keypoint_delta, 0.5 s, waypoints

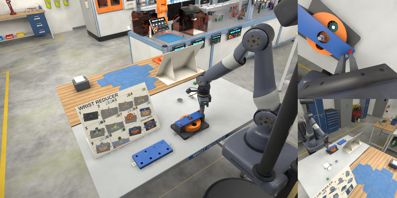R 263 750 940, 1 100 0, 5 0 100, 14. Base. Camera 834, -4 56 83, 100 8 0

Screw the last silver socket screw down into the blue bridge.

R498500495487500521512500480 B500500500
